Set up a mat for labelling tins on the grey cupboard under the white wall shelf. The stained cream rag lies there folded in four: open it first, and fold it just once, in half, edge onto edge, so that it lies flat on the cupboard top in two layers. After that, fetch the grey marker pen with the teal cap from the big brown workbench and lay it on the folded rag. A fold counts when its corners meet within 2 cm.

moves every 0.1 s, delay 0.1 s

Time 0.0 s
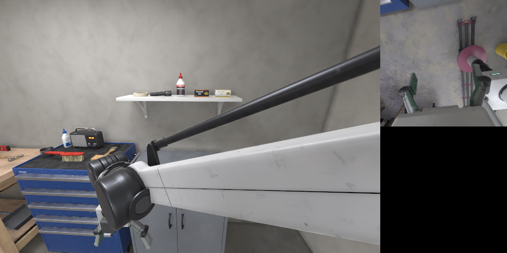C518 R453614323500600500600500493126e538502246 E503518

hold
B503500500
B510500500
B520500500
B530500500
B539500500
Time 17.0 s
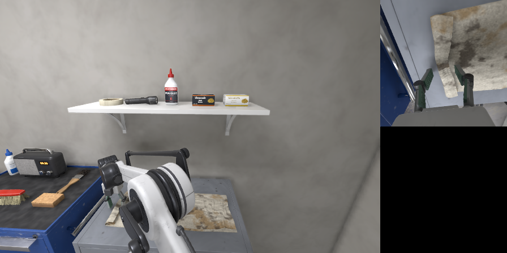C518 R406658398500600500600500495060e485556307 E503518

R502502488500500500511
R502504489
R502506491
R501509494
R500510497
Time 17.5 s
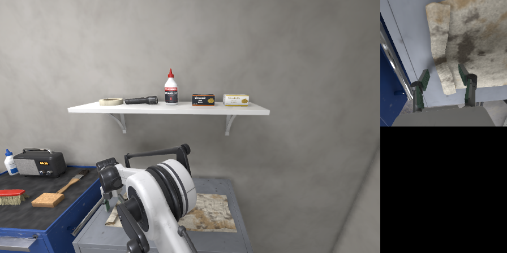C518 R406659394500600500600500495075e486554305 E503518

R500508498
hold
hold
hold
R499501500
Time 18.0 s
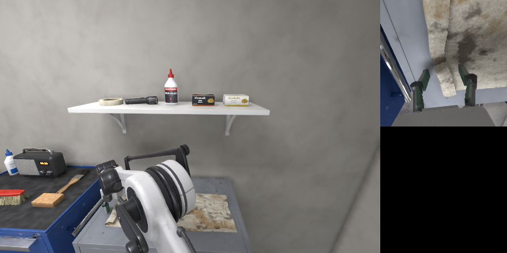C518 R407661393501600500600499495075e485554306 E503518

R499500500
R499499500
R499499500
R495499501
R490500501500500500497
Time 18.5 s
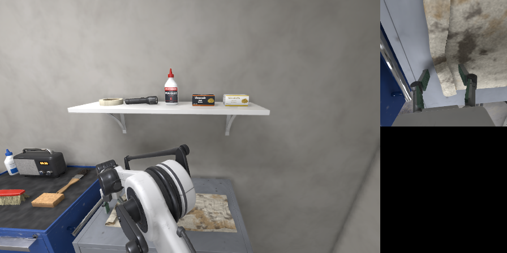C518 R406661393500600500600500495075e485554306 E503518

R485500501
R482500500500500500496
R480499500
R480500500500500501496
R479500501
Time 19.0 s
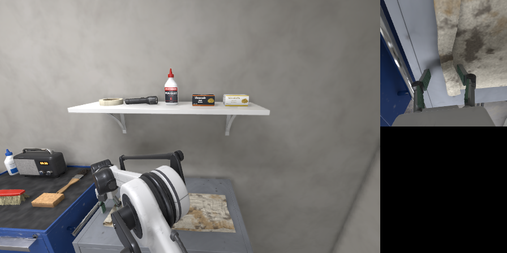C518 R399661393500600500600500495066e482559306 E503518

R479499501500500500496
R477499501500500500500
R478497500
R481492500
R486486500
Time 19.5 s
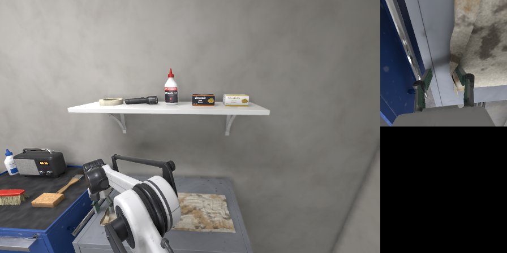C518 R390660394500600500600500495062e477566307 E503518

R493476500
R500467500500500500503
R510464499500499500500
R522466497500498500510
R535472496500497501500
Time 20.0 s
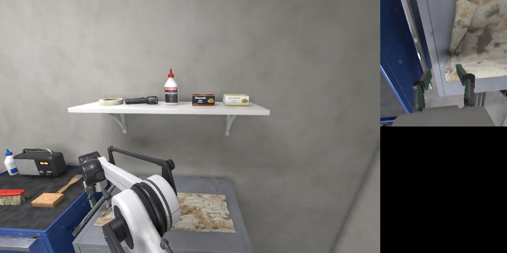C518 R391648393500600500600500496071e479561305 E503518

R545476494500496500510
R553480493500495500500
R557481492500495500511
R559482492500495500500
R560482492500495500511
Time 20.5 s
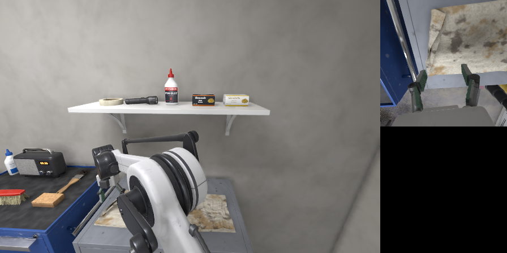C518 R412639390499600500600501502090e493541299 E503518

R560483492500494499500
R560482492500494499510
R560482492499494499500
R559482491499495499511
R560482492499495499500
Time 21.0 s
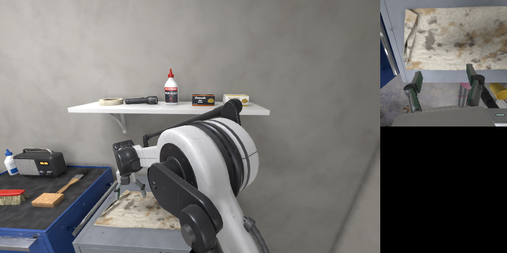C518 R437632387500600500599500511112e508526291 E503518

R559482492500495499510
R558483492500495500500
R554484493500495500505
R544487494
R533491496500497499500
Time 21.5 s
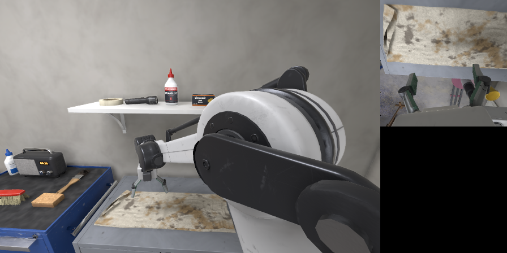C518 R459625383499600500598501518126e520516283 E503518

R519495497
hold
R503499499
hold
hold
R493503504501501500500
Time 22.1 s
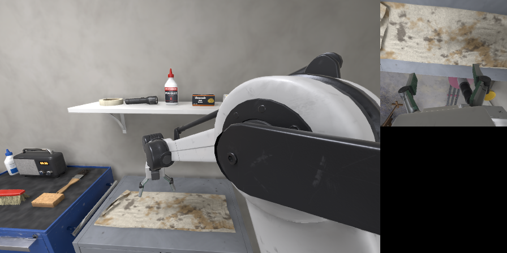C518 R464623382500600500598500519126e523514281 E503518

R485506510502503500492
R473511517504505500500
R463514524505507500486
R455518528507509500500
R450520531507510500495
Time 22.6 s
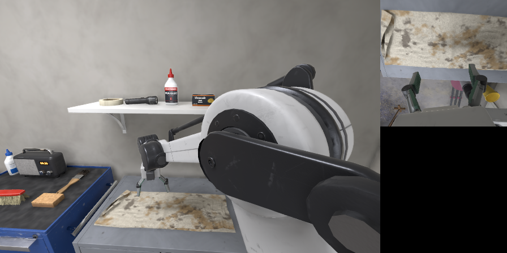C518 R456627388500600504599499513112e516520287 E503518

R448520532508510500500
R448520533508510501494
R448520532508510501500
R448521532508510501493
R448521532508510500500
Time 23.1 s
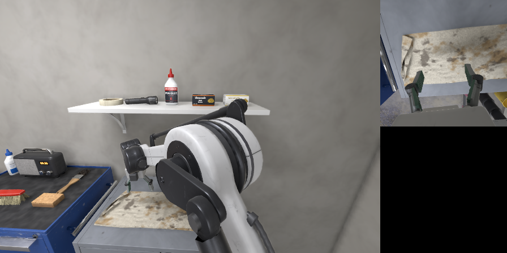C518 R435635402502599514600498498098e502533298 E503518

R448521533509510500494
R449520532509510501500
R452521531508510501497
R458524526507508501500
R466528521506506500500
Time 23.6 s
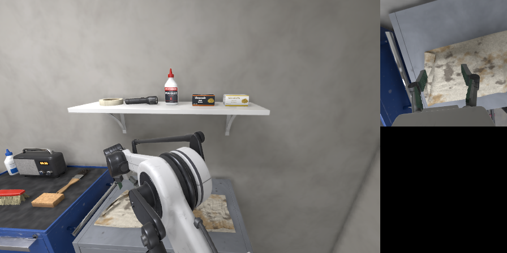C518 R414644415505597525599499484085e488552307 E503518

R479531513504504500500
R489533507
R496529503
R499524501
R500519500
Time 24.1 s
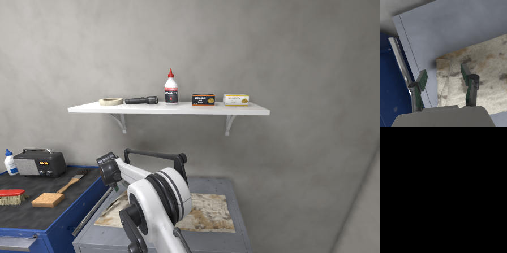C518 R407656420507596528598500479085e483563310 E503518

R500517500
R500512500
hold
hold
hold
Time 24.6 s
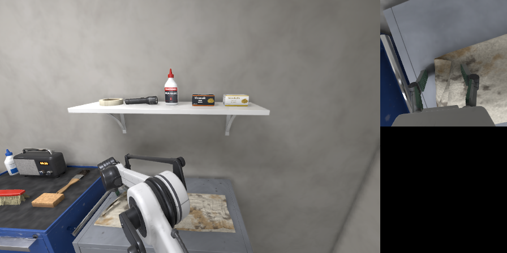C518 R407661420507596529598499479085e483565311 E503518

R500501500
R500500500
R499499500
R499498501
R495499501
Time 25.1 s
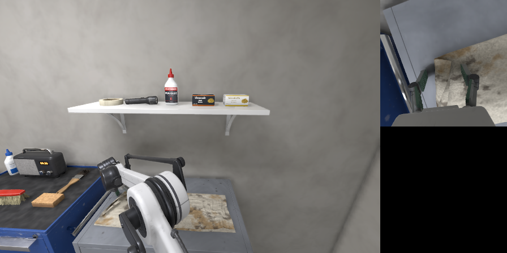C518 R407661420507596528598499479085e483565311 E503518

R490499502
R485500503
R483501503
R482501504
R481500504500500500496
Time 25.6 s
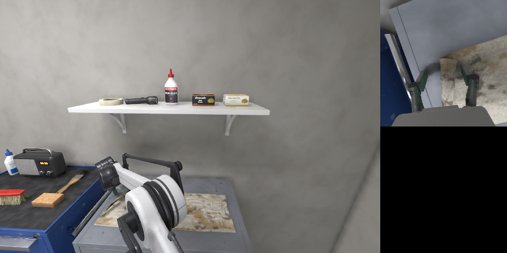C518 R402660421506596528598500479085e480570312 E503518

R481500504
R482500503500500500485
R485499502
R487498502501500501483
R488499502
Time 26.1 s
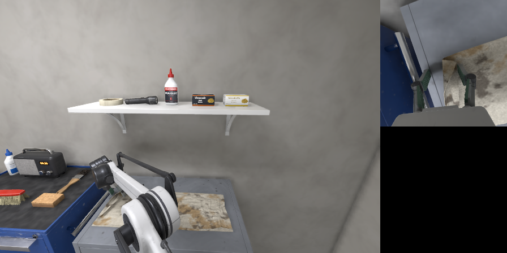C518 R395660422507596528598499479068e476580313 E503518

R489498502500500501484
R489498502500500500500
R489497502500500500490
R491495501
R492490501
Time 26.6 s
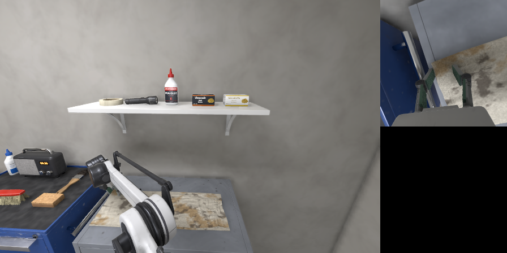C518 R390659423506596528598500479042e474587314 E503518

R495481501
R496472501
R498469500
R499472500
R499481500
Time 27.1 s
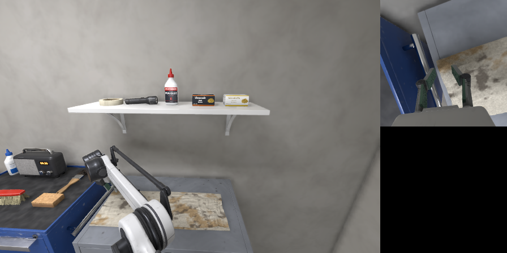C518 R388650424506596528598500479042e474589314 E503518

hold
hold
hold
hold
R507498497499499500504
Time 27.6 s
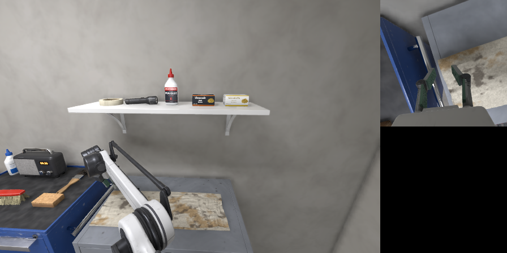C518 R388647424506596529598500479042e473589314 E503518

R515495492498498500512
R528491486497496500500
R539488480496494500510
R547486475495493500500
R553484472494492500514
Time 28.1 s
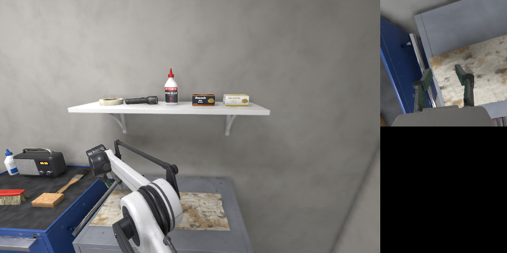C518 R399643418504597525599500485064e482563309 E503518

R554483471493492500500
R554483472493492499513
R555483472493492499500
R554483472493492499513
R555483472493492499500
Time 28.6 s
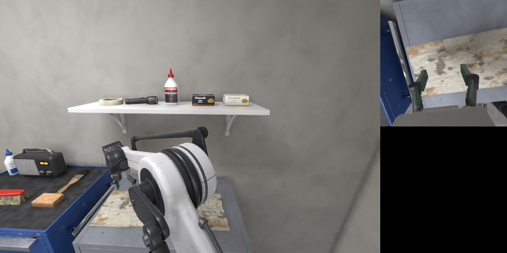C518 R422636406502598517600499497090e497539300 E503518

R554483472493492500514
R554484472493492500500
R554483472493492500514
R554484472493492499500
R553483472494492499512
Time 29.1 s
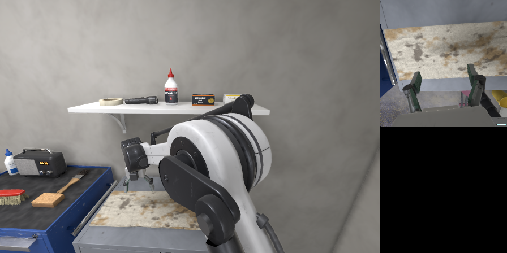C518 R444630394500600508600499508114e511524291 E503518

R552484473494492499500
R549485474494493499506
R540488479495494500500
R530491484496496500500
R518495491
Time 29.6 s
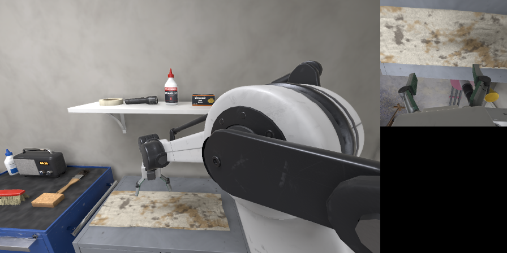C518 R462624383499600501598500518126e522515282 E503518

R509498496498499499500
hold
hold
hold
E501500
E513503
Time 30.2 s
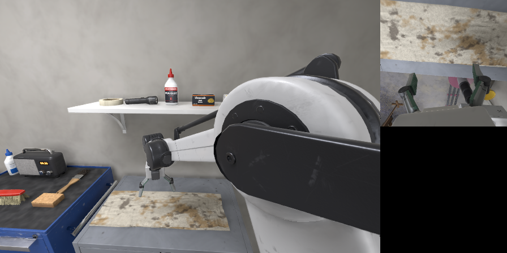C518 R465623382500600500598500519126e523514281 E503518

E534508
E563515
E592521
E620528
E642533
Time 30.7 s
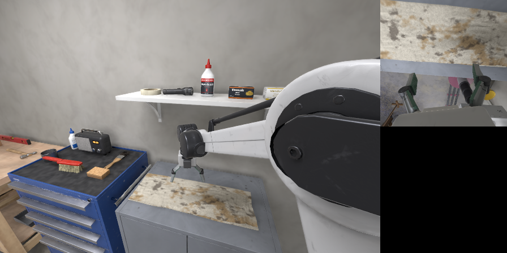C522 R519622385500600500599500484126e540513270 E523522

E658537
E667539
E670539
E665538
E653535
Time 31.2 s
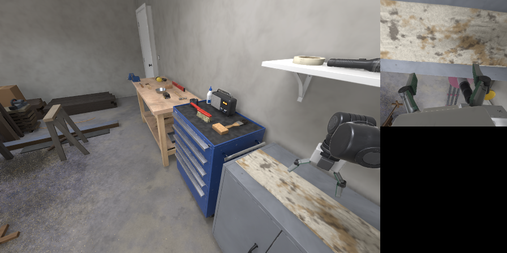C534 R633617313500600500552500414126e559508223 E573534

E634531
E609525
E580519
E548511
hold
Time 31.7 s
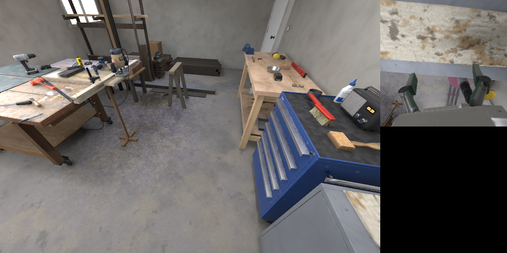C542 R658614229500600500498500400126e547505193 E605542

hold
hold
hold
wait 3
B498500501
B495500503
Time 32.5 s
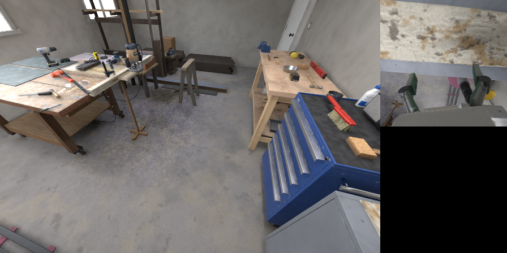C542 R658614224500600500495500400126e546505192 E607542

B492500505
B489500507
B485500509
B482500511
B479500513
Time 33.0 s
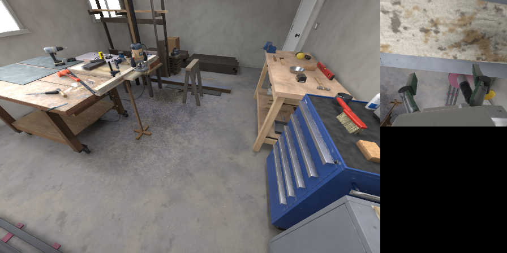C542 R658614224500600500495500400126e546505191 E607542

B475501516
B472502518
B468502519
B465502521
B462503523
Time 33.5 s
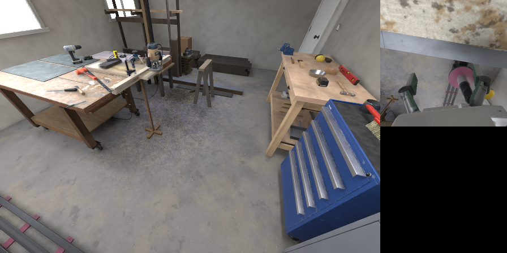C542 R658614224500600500495500400126e546505192 E607542

B459504525
B455505526
B452506528
B449508530
B447510531
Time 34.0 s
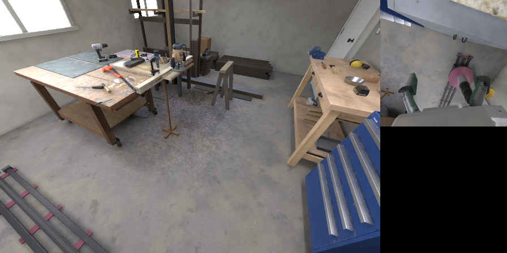C542 R658614224500600500495500400126e546505192 E607542

B444512533
B442513534
B439515535
B437518536
B435520537
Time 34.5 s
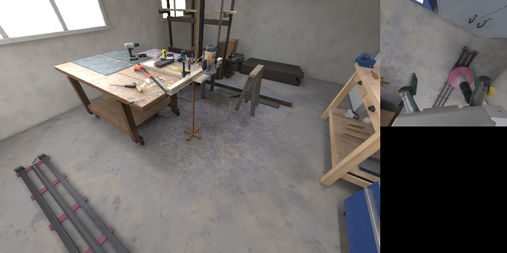C542 R658614224500600500495500400126e546505192 E607542

B434522538
B433525539
R500500501 B433528540
B432530540
B431532540
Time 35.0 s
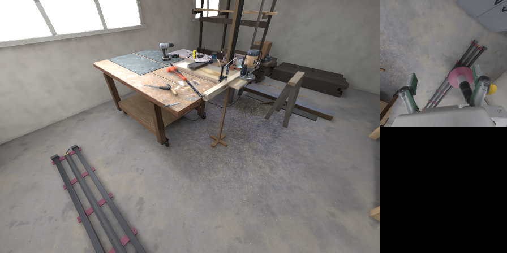C542 R658614224500600500495500400126e546505191 E607542

B432535541
B433537541
B433539541
B434542541
B436544541
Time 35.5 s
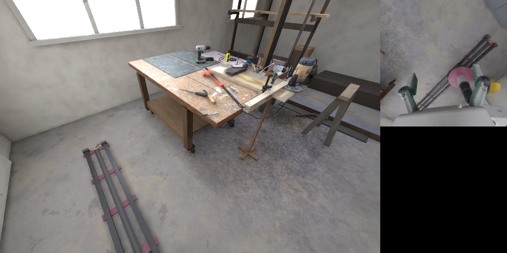C542 R658614224500600500495500400126e546505192 E607542

B438545541
B440546541
B442547540
B445548540
B448549539
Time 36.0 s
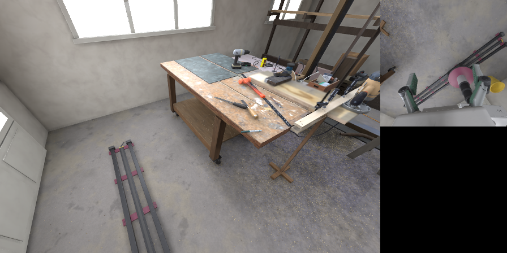C542 R658614224500600500495500400126e546505192 E607542

B450549538
B453549537
B456549537
B459548536
B462547534
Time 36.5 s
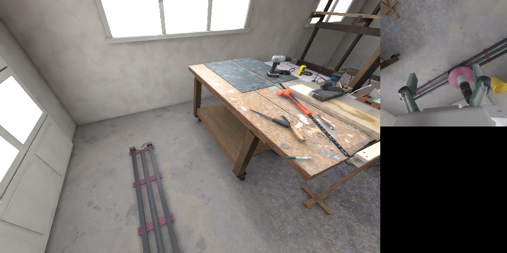C542 R658614224500600500495500400126e546505191 E607542

B465546532
B467545531
B470543530
B473541529
B476538527
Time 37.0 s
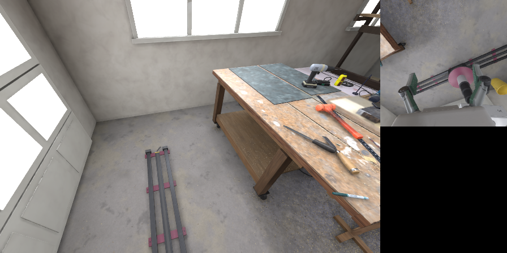C542 R658614224500600500495500400126e546505191 E607542

B479536525
B481534524
B482532522
B485529520
B487526518
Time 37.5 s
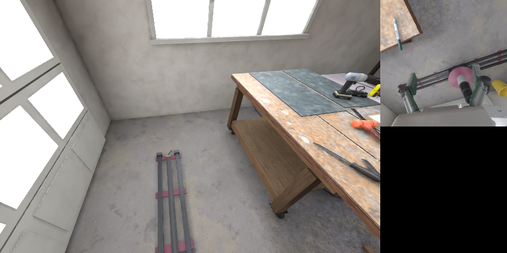C542 R658613224500600500495500400126e547505191 E607542

B489522516
B491520513
B492517511
B493514510
B495511508
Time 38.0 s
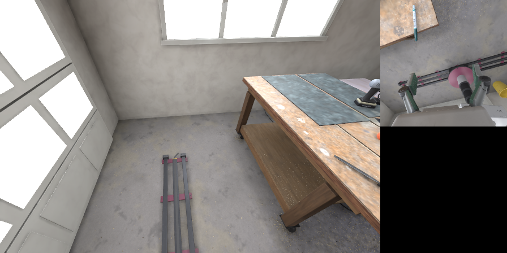C542 R658613224500600500495500400126e547505191 E607542

B497508506
B498505503
hold
hold
hold
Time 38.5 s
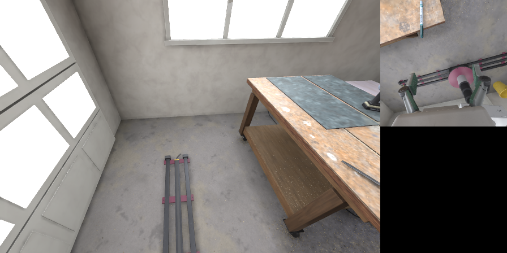C542 R658614224500600500495500400126e546505192 E607542

E492501
E473501
E444502
E412503
E382504
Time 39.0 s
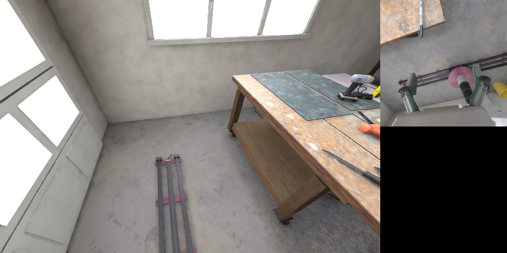C542 R656613254500600500514500401126e552505201 E596542

E360505
E345506
E340506
E344506
E358505
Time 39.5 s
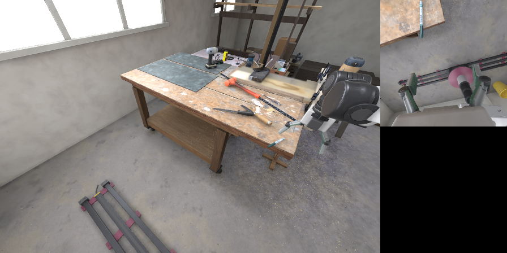C544 R591613359500600500580500440126e556504248 E551544

E380504
E409503
E444502
hold
hold
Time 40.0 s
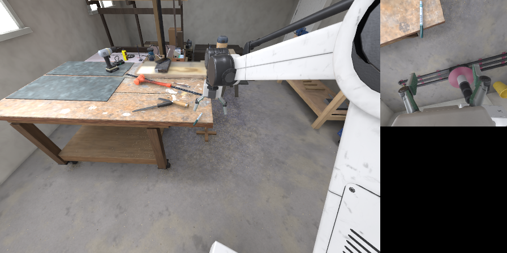C545 R522612387500600500599500483126e541504272 E524545

hold
hold
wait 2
R498505506500502500492
R496510514500504500475
R492518527500507500500
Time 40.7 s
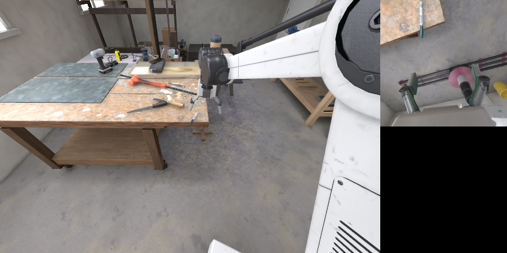C545 R519614389500600500598500482113e540505274 E523545

R490525537500509500468
R488530544500511500500
R487534548500512500469
R486534547501512500500
R487533546501512500477
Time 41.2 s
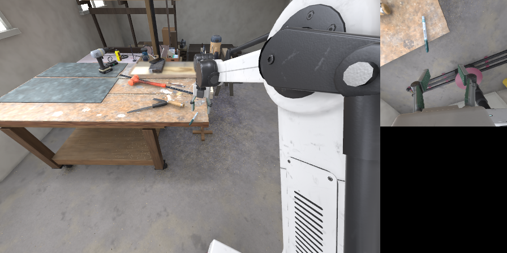C545 R515625406500600499595500468062e536517291 E523545

R488531542501510500500
R489530539501509500500
R490532537501507500500
R490534536501505500500
R492531531
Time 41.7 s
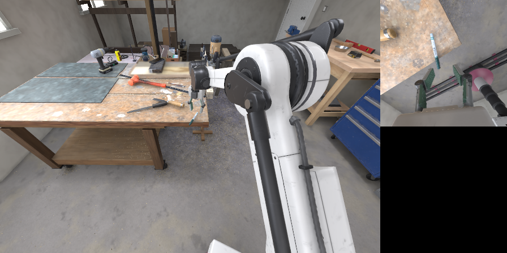C545 R510639422500600500590500456050e533533306 E523545

R493525523
R496515513
hold
hold
hold
